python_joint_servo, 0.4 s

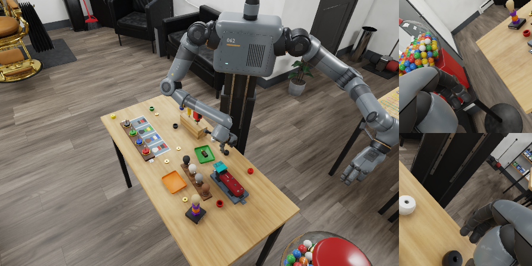R joints 17 31 -66 105 66 -79 -88, 250 -24 53, -1 1 -100, -86 50 1, 52, tips 17 12 124, 27 81 125, 6 81 125, -13 40 67. L joints 1 62 6 95 86 -69 -40, 517 470 284, 0 0 -100, -77 64 0, 58, tips 17 -10 124, 27 -84 125, 6 -85 125, -13 -40 66. Torso joints 835. Base. Camera 1205 -7 1064, -71 -13 -69, -19 98 1
right.servo_j([0.290, 0.549, -1.146, 1.837, 1.144, -1.382, -1.534])
right.gripper.move(0.052)
right.move_thumb(0.017, 0.012, 0.124)
right.move_index(0.027, 0.081, 0.125)
right.move_middle(0.006, 0.081, 0.125)
right.move_ring(-0.013, 0.040, 0.067)
left.servo_j([0.011, 1.081, 0.106, 1.664, 1.495, -1.209, -0.702])
left.gripper.move(0.058)
left.move_thumb(0.017, -0.010, 0.124)
left.move_index(0.027, -0.084, 0.125)
left.move_middle(0.006, -0.085, 0.125)
left.move_ring(-0.013, -0.040, 0.066)
torso.move(0.835)
base.move(0.000, 0.000, 0.000)

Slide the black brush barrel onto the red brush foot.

right.servo_j([0.291, 0.539, -1.152, 1.813, 1.142, -1.373, -1.544])
right.gripper.move(0.044)
right.move_thumb(0.017, 0.016, 0.124)
right.move_index(0.027, 0.077, 0.125)
right.move_middle(0.006, 0.077, 0.125)
left.servo_j([0.010, 1.081, 0.107, 1.665, 1.494, -1.209, -0.701])
